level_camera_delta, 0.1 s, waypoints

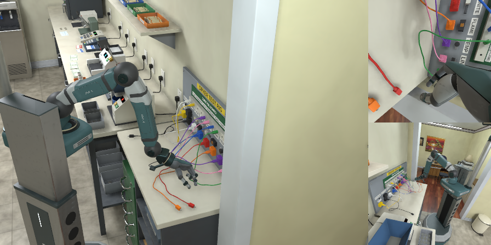R 39 1093 1360, 45 63 -64, 76 11 64, 11, tips 15 28 124, 15 65 126, 6 44 74. Base. Camera 2007, 0 50 87, 100 0 0

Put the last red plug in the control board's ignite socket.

R497514480506509496501t500501500i500500500m500500500 B500500500
